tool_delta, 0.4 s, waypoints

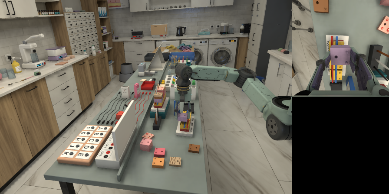R 169 526 954, -1 100 -2, -97 0 24, 49. Base. Camera 631, -2 39 92, 100 6 0

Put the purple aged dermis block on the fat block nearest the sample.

R402482504500499505491 B500500500
